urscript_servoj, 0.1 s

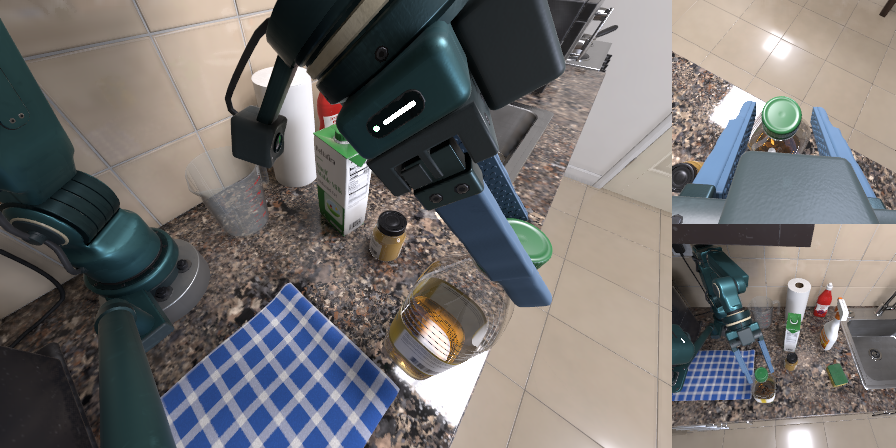R joints 52 11 83 -12 43 18, 199 -379 1185, 30 -63 -72, -91 -42 -1, 51. Camera 58 -350 1311, 48 42 -77, 66 -75 0
servoj([0.9134, 0.2004, 1.4423, -0.2176, 0.7490, 0.3224])
rq_move(91)

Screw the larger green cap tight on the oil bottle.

servoj([1.0743, 0.2363, 1.3039, 0.2033, 0.8407, -0.2925])
